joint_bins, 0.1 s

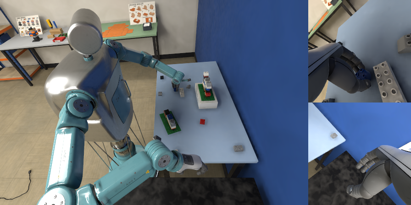R joints 48 79 -46 119 64 -60 32, 454 -360 290, 0 0 -100, 99 15 0, 47, tips 15 16 124, 21 78 125, 4 78 125. L joints 43 42 -64 69 33 -94 137, 426 447 21, 0 0 -100, 32 -95 0, 27, tips 15 -24 124, 21 -65 125, 4 -67 125. Torso joints 395. Base. Camera 402 -613 926, -12 70 -70, 99 6 -11

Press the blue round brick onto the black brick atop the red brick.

128 128 128 128 128 128 128 126 128 128 128 128 128 128 128 128 128 128 128 128 128 128 128 128 28 128 128 128 128 128 128 128 128 128 128 128 128 128
